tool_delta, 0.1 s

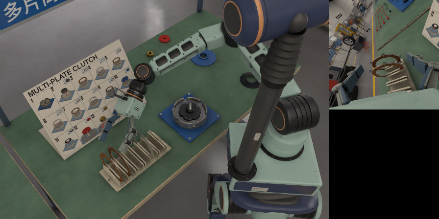R -185 992 641, -41 48 -77, -59 50 63, 138. Base. Camera 1130, 0 78 63, 100 0 0

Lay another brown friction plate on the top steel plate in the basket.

R497499504 B500500500
